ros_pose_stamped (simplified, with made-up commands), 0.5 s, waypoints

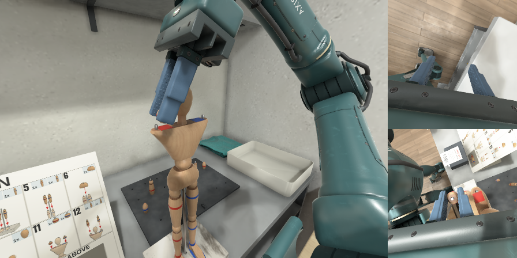R 274 -156 418, 8 41 -91, 98 -19 0, 21. L 182 511 102, 1 0 -100, 99 10 1, 66. Base. Head -40 20. Camera 101 -60 464, 72 -60 -34, -64 -77 0
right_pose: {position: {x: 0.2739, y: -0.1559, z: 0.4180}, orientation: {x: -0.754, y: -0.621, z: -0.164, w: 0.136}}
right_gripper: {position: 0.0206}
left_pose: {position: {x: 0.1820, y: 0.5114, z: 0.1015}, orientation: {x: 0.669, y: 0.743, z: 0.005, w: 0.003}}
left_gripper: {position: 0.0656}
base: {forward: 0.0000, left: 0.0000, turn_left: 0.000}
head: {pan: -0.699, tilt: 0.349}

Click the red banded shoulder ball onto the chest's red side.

right_pose: {position: {x: 0.2745, y: -0.1564, z: 0.4116}, orientation: {x: -0.754, y: -0.621, z: -0.164, w: 0.137}}
right_gripper: {position: 0.0000}
left_pose: {position: {x: 0.1820, y: 0.5114, z: 0.1013}, orientation: {x: 0.669, y: 0.743, z: 0.005, w: 0.003}}
head: {pan: -0.699, tilt: 0.350}
